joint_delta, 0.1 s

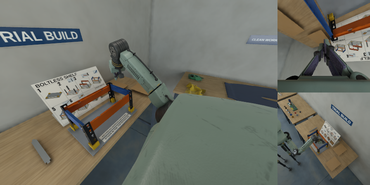R joints 93 96 -55 86 78 -90 22, 659 -488 261, 53 -32 -79, 51 86 -1, 0. Torso joints 618. Base. Head -57 33. Camera 205 -74 518, 46 -70 -55, -84 -55 0

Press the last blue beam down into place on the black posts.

R505453487551429590528505 T499 B500500500 E500500
